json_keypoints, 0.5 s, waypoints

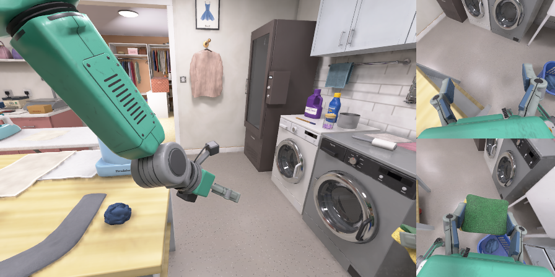R 490 -191 151, 75 13 -65, 17 -98 1, 71. L 486 220 128, 75 -14 -65, -17 -98 1, 116. Base. Head 28 20. Camera 127 53 420, 83 44 -35, 47 -88 0
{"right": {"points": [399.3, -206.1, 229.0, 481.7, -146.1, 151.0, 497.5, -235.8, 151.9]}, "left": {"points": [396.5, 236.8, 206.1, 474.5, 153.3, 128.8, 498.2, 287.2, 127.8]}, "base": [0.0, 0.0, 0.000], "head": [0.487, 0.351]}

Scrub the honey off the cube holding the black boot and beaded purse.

{"right": {"points": [397.3, -213.8, 228.2, 480.0, -153.9, 150.7, 495.6, -242.5, 151.0]}, "left": {"points": [394.5, 229.3, 208.5, 472.9, 146.4, 130.9, 496.5, 280.4, 130.8]}, "base": [20.1, 1.6, 0.000], "head": [0.486, 0.350]}
